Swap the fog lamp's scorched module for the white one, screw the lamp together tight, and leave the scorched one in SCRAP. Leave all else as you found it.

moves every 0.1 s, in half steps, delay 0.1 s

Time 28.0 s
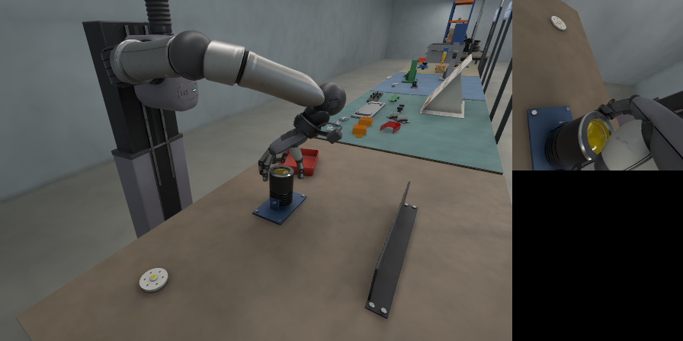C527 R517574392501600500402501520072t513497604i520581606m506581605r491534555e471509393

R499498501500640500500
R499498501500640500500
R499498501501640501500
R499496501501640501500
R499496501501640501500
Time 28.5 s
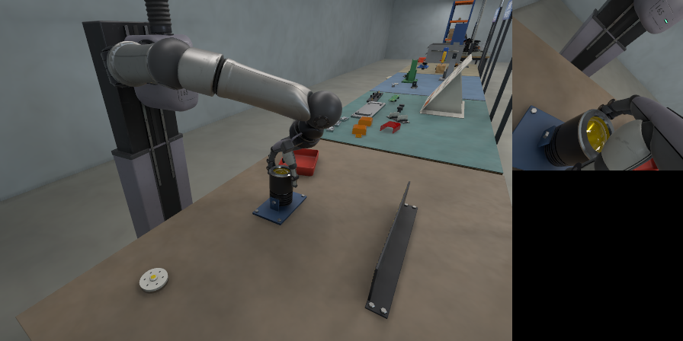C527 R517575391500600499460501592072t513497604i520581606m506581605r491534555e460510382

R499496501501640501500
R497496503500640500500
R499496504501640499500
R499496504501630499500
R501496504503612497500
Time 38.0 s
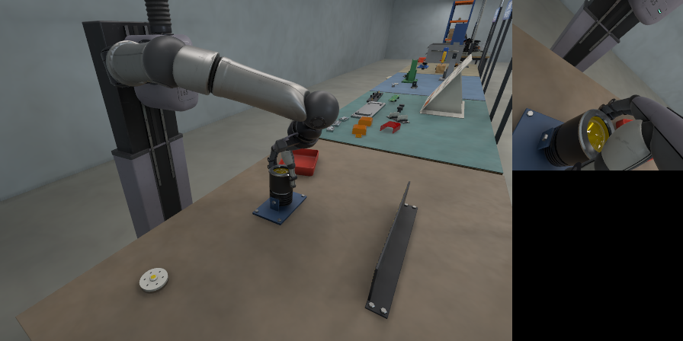C527 R517574391501600499469501595071t513497605i519581606m505581605r491534555e456508380

R500496503500640500500
R499496504501640499500
R499496504501630499500
R499496504503614497500
R501496504503580497500
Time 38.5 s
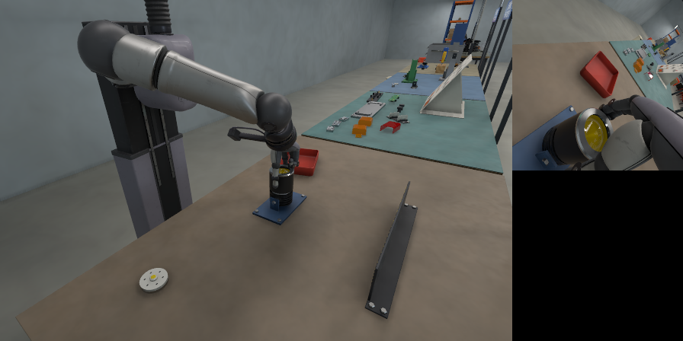C527 R517574391499600499558501581071t513497605i519581606m505581605r491534555e437500372

R501498504503546497500
R500498503501520499500
hold
hold
hold
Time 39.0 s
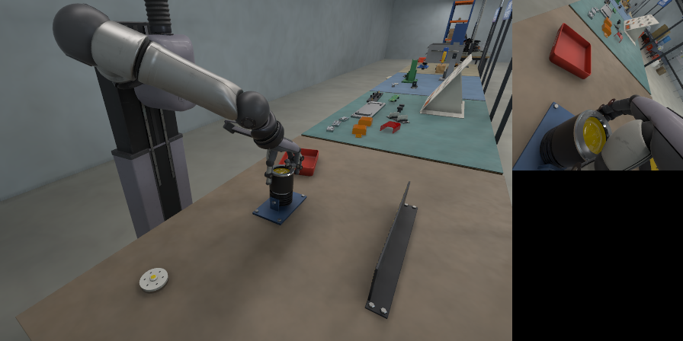C527 R517574392500600500578499562071t513497605i519581606m505581605r491534555e434497372

Rt500505500i500496500m500495500
hold
Rt499505500i500496500m500495500
Rt499504500i500496500m500495500
Rt500505500i500496500m501495500
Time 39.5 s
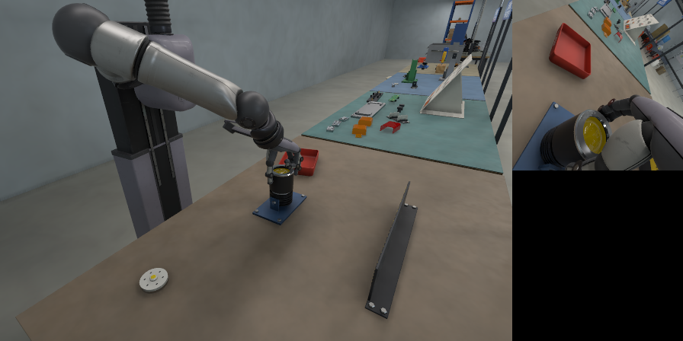C527 R517574392500600500578499562061t513502605i519577606m505576605r491534555e434497372

Ri500496500m501495500
Rt500504500i500496500m501500500
Rt500502500i500499500m500499500
Rt500511499i500496500m499494499r500500499
Rt501520498i500491500m499490498r500500497
R500498503500492500500t501523497i499489500m500488498
R500498503500468500500
R500498503499438501500t502524496i499487499m500487498r500500498
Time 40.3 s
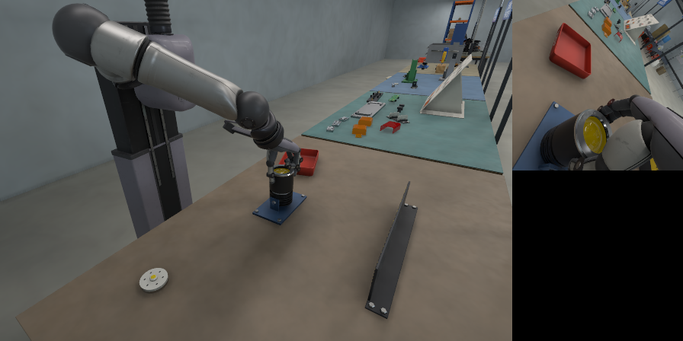C527 R517574391500600500577500564052t512508604i520573606m505572605r491534553e434498372

R500498503499404501500r500500498
R500498503500380500500r500500498
R500498503500366500500
R499498501501362499500i499486499r500501498
R497498503500360500500
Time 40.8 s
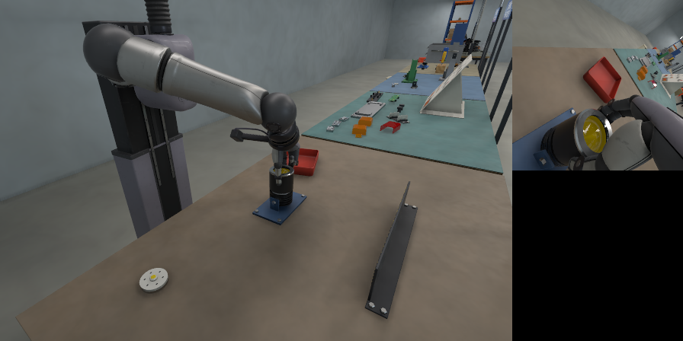C527 R517574392500600499518501598051t513509604i520574605m504572605r491534550e449506376

R496498501500360500500t500522497m501486498r500501498
R497498500500360500500
R496498499499360501500
R497498497499360501500r500501499
R497498497499360501500
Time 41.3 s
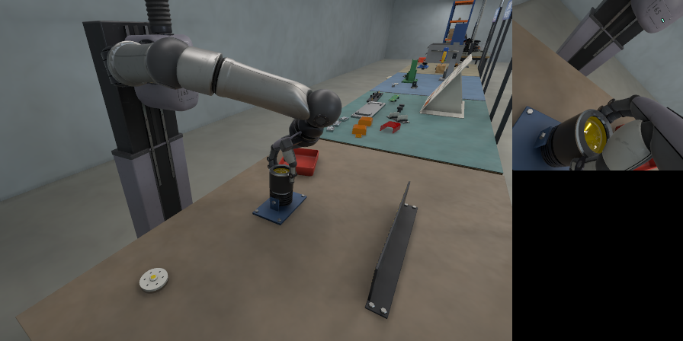C527 R517574392501600501430500571052t511509605i520574605m505572605r491535548e467510389

R499498496499358501500
R499498496497358500500t505523496
R500498494497358500500
R500498494496360499500
R501498493497360500500
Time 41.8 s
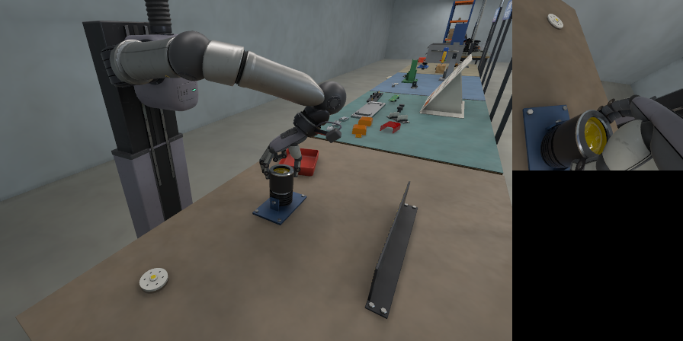C527 R517574393500600501401500483052t510508604i520573605m505572605r491536547e470505394

R501498493499358499500
R503498492499358499500
R504496493500358497500
R506496494500358497500t507525496i499488499
R504496496500358497500
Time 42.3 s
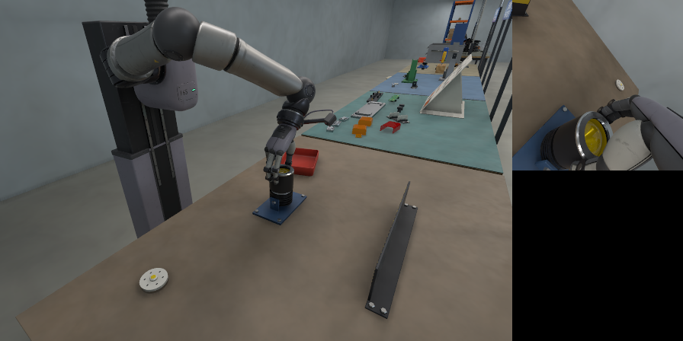C527 R516574392499600500457500410052t509506604i519571605m505571605r491536547e463495389

R506494497500358497500
R506494497500358497500t508526497i500491500m501490498
R506494500500358497500
R506492500500358497500e394494447
R506492503501358499500e393500451
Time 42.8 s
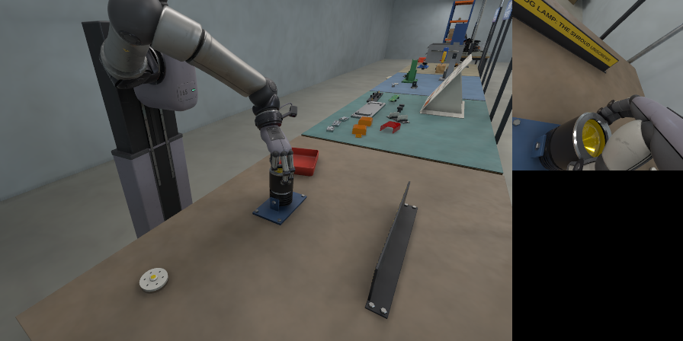C527 R516573391499600500549500413052t513504604i519570606m505568605r491536547e446490379

R506490503501362499500t502528496m500492498e404502462
R506490506500376497500
R504490507501398496500
R503490506501434496500
R501492504t499527496i499490499
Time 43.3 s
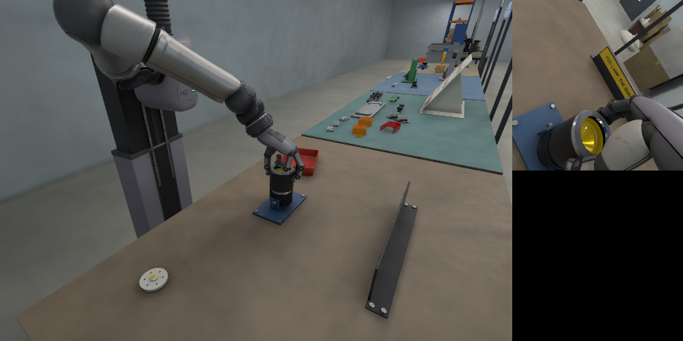C527 R517573391499600500598501479052t515506605i519572606m505569605r491536547e434489375

hold
hold
hold
R497496503
R496492501
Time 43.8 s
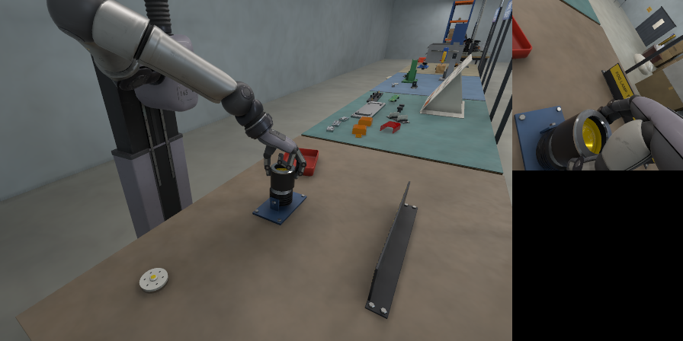C527 R517572391500600500599500488052t514507605i519572606m505570605r491536547e433488375

R496480501
R497466503
R500438503
R504420501500502500500t500524496i499487499m501490498e476464512
R521422493500512500500
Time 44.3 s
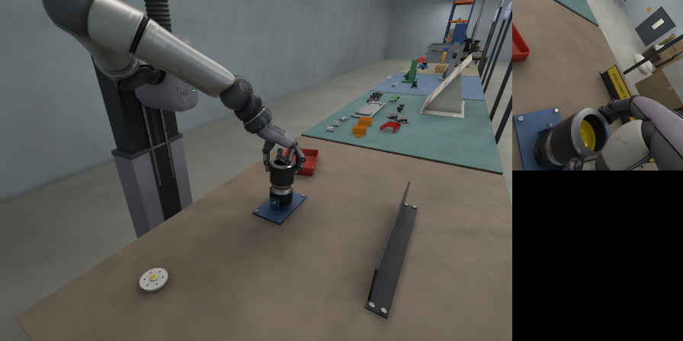C527 R516566391500600500599500488051t513508605i520573605m505570605r491536547e430484376

R541440485500526500500
R558468477499538501500
R571488472499546501500
R574500470500550500500
R574506470499550499500
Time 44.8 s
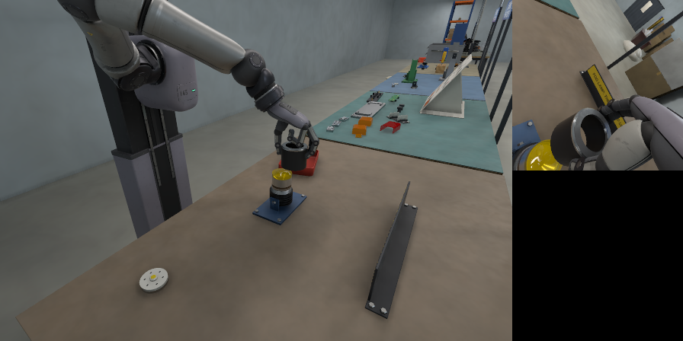C527 R525557387499600500595501468051t512508604i520573605m505570605r491536547e439480381

R572512471499550499500
R570520471499552499500
R562534475499552499500
R553548479499552499500
R535562488499552499500t503524496
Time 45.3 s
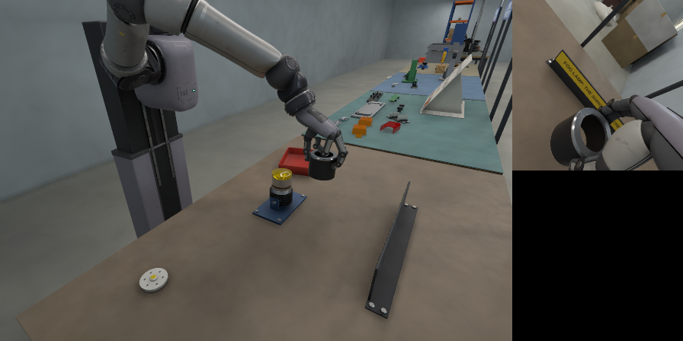C527 R539562381500600500578500437051t512508604i520573605m505570605r491536547e455484388

R521570493499552499500
R510576499499552499500
R503578500500550500500
R500578503500548500500
R499574504500544500500
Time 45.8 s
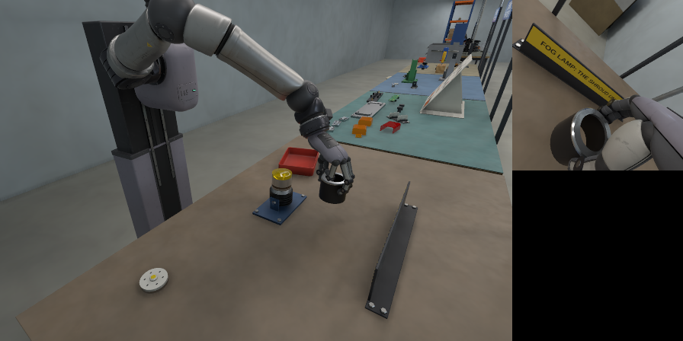C527 R543576379500600500551500414051t513508605i520573605m505570605r491536547e468493394

R499560504499532499500
R497544503
R499526501
hold
hold
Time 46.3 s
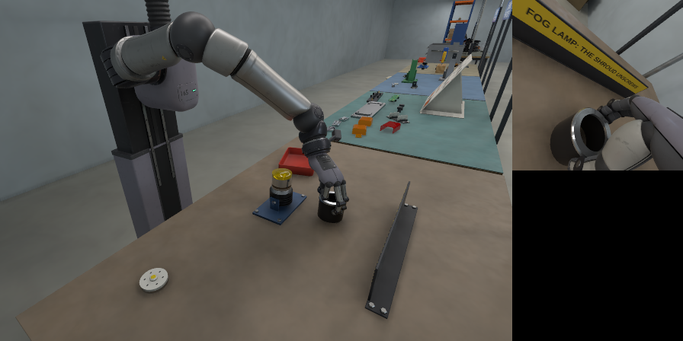C527 R543587379500600500535500406051t513508605i520573605m505570605r491536547e472500397

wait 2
Rt501512499i499493500m500495499
Rt499500500i500499500m500499500
Rt500499500i500502500m500501500
Rt500498500i500503500m500503500
Rt500497500i500504500m500504500
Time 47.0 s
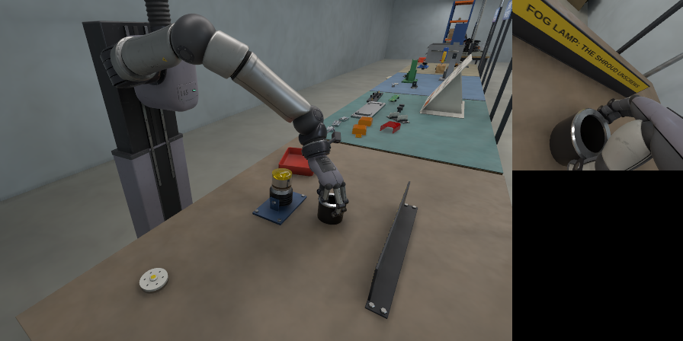C527 R543587379500600500535500406055t513505605i520575605m505572605r491536547e472500397

Rt500492500i500507500m500508500r500499502
Rt500491500i500507500m500509500r500498505
Rt500494500i500503500r500498506
Rt500498500
Rr500500503
